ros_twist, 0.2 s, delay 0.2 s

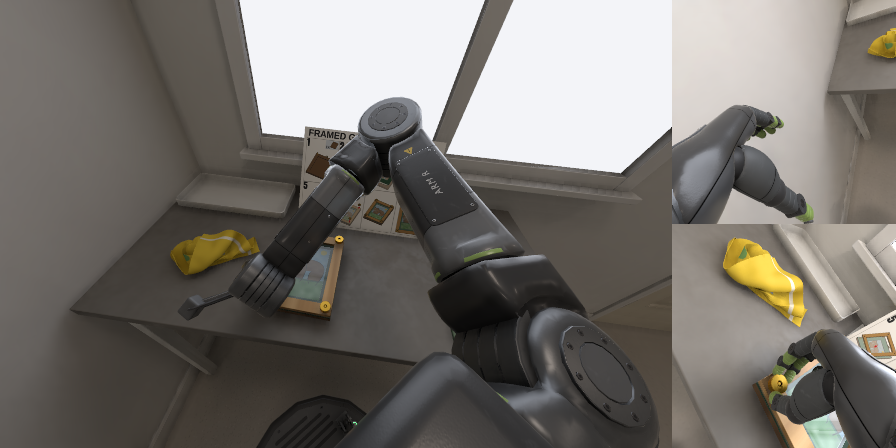R 400 -80 48, 0 1 -100, 98 -20 0, 17, tips 14 30 124, 24 62 125, 6 61 125, -9 40 63, -21 40 58. L 298 408 348, 0 0 -100, -100 0 0, 96, tips 15 12 123, 21 -106 124, 4 -106 125, -13 -107 122, -28 -104 102. Base. Head -36 41. Camera 109 -48 540, 55 -45 -71, -59 -81 6

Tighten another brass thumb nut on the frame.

right_twist: {linear: {x: 0.000, y: -0.002, z: -0.003}, angular: {x: -0.01, y: 0.01, z: -2.07}}
right_gripper: {position: 0.002}
right_thumb: {thumb_x: 0.000, thumb_y: 0.000, thumb_z: 0.000}
right_index: {index_x: 0.000, index_y: 0.000, index_z: 0.000}
right_middle: {middle_x: 0.000, middle_y: 0.000, middle_z: 0.000}
right_ring: {ring_x: -0.002, ring_y: 0.000, ring_z: -0.008}
right_little: {little_x: -0.002, little_y: -0.001, little_z: -0.006}
left_twist: {linear: {x: -0.001, y: -0.002, z: 0.001}, angular: {x: 0.00, y: 0.00, z: 0.00}}
left_gripper: {position: 0.096}
left_thumb: {thumb_x: 0.000, thumb_y: 0.000, thumb_z: 0.000}
left_index: {index_x: 0.000, index_y: 0.000, index_z: 0.000}
left_middle: {middle_x: 0.000, middle_y: 0.000, middle_z: 0.000}
left_ring: {ring_x: 0.000, ring_y: 0.000, ring_z: 0.000}
left_little: {little_x: 0.000, little_y: 0.000, little_z: 0.000}
cmd_vel: {linear: {x: 0.000, y: 0.000}, angular: {z: 0.00}}
head: {pan: 0.00, tilt: 0.00}
